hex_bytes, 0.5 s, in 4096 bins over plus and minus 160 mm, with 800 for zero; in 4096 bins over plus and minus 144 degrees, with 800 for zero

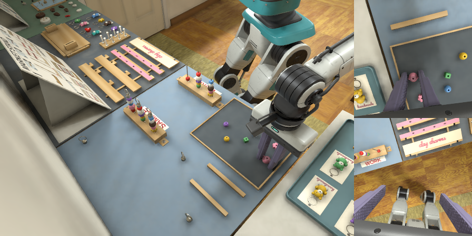R 35 303 824, 0 100 0, -30 0 95, 128. L 192 549 302, 0 100 0, -60 0 80, 26. Base. Camera 565, -6 77 64, 100 8 0

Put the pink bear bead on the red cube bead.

8008008008008008000007F98596DB800800800DCC800800800
